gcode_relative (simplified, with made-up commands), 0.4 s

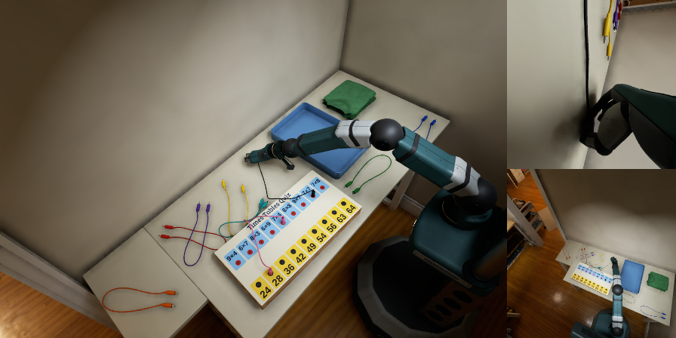R 825 191 2, 65 -37 -67, 50 87 1, 3, tips 17 34 106, 18 60 108, 6 44 74. Base. Camera 156 825 1098, 45 -41 -79, -75 -66 -8

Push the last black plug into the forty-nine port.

G91 G1 X0.2 Y0.3 Z15.5 A0.0 B0.0 C0.0 S0.0
M100 (thumb) 0.6 10.8 -7.3
M100 (index) 1.8 -10.0 -8.3
M100 (middle) -0.1 -0.1 -2.8
